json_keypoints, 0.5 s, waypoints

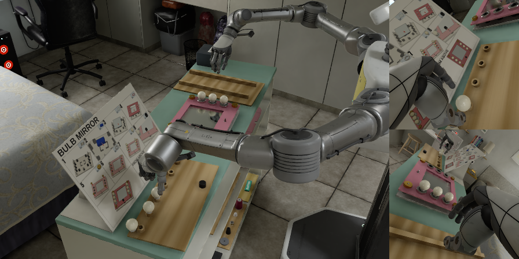R 695 -250 947, 6 16 -98, 30 94 17, 36, tips 14 25 134, 26 77 136, 6 76 135, -11 44 71. L 670 483 901, 0 0 -100, -77 64 0, 34, tips 13 -16 134, 16 -86 136, 7 -47 80, -11 -44 72. Base. Camera 243 1255 1740, 29 -76 -59, -93 -36 -1
{"right": {"points": [688.2, -269.4, 1065.7, 687.1, -276.2, 942.6, 703.7, -223.6, 952.3], "thumb": [14.3, 24.6, 133.6], "index": [25.6, 77.1, 135.9], "middle": [6.5, 76.5, 134.9], "ring": [-10.9, 43.8, 71.0]}, "left": {"points": [670.0, 483.5, 1020.8, 648.8, 500.7, 900.8, 690.5, 465.9, 900.7], "thumb": [12.8, -15.6, 134.1], "index": [16.1, -85.5, 135.7], "middle": [6.6, -46.8, 80.1], "ring": [-10.7, -43.9, 71.6]}, "base": [0.0, 0.0, 0.000]}

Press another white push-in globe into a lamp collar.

{"right": {"points": [688.3, -269.2, 1065.6, 687.1, -276.3, 942.5, 703.9, -223.2, 952.3], "thumb": [14.4, 23.9, 133.9], "middle": [6.5, 77.3, 135.6], "ring": [-10.7, 43.6, 70.8]}, "left": {"points": [671.0, 481.1, 1020.8, 649.8, 498.3, 900.9, 691.3, 463.8, 900.8], "thumb": [12.8, -16.4, 134.2], "index": [16.1, -85.1, 135.7], "middle": [6.5, -46.8, 80.2], "ring": [-10.6, -43.9, 71.7]}, "base": [-0.1, 0.0, 0.000]}
